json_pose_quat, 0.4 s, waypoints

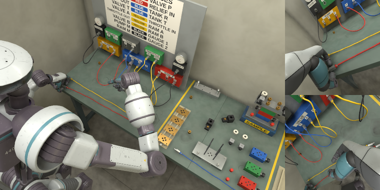R 580 -13 968, -14 90 -41, 40 -33 -86, 16, tips 21 33 153, 23 83 155, 8 54 93. L 460 353 800, 3 1 -100, -98 -18 -3, 16, tips 24 -33 133, 26 -83 135, 8 -55 93. Base. Camera -68 -651 2067, 50 32 -80, 56 -83 2
{"right": {"position": [0.580, -0.013, 0.968], "rotation": [0.538, -0.815, -0.209, -0.051], "gripper": 0.016, "thumb": [0.021, 0.033, 0.153], "index": [0.023, 0.083, 0.155], "middle": [0.008, 0.054, 0.093]}, "left": {"position": [0.460, 0.353, 0.800], "rotation": [0.013, -0.768, 0.640, -0.011], "gripper": 0.016, "thumb": [0.024, -0.033, 0.133], "index": [0.026, -0.083, 0.135], "middle": [0.008, -0.055, 0.093]}, "base": [0.000, 0.000, 0.000]}

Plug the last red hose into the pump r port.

{"right": {"thumb": [0.021, 0.032, 0.153], "index": [0.022, 0.083, 0.154]}, "left": {"position": [0.460, 0.353, 0.798], "rotation": [0.014, -0.768, 0.640, -0.012], "gripper": 0.013, "thumb": [0.024, -0.036, 0.133], "index": [0.026, -0.080, 0.135]}}
